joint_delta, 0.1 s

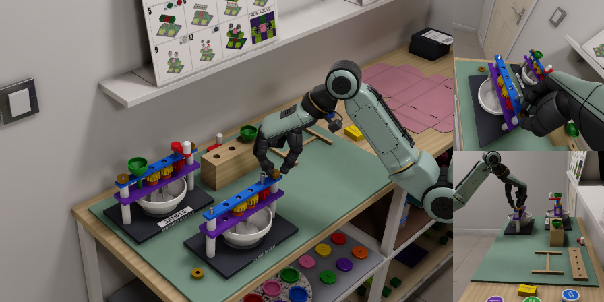R joints -4 8 127 11 -100 -12, 546 92 178, 0 0 -100, 93 37 0, 14, tips 19 39 149, 31 73 150, 8 72 150, -13 48 80. Torso joints 723. Base. Camera 115 1134 1000, 39 -72 -57, -87 -49 3

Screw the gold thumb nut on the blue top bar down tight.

R515510488538493454522t500490500i500509500m500519501r500500500
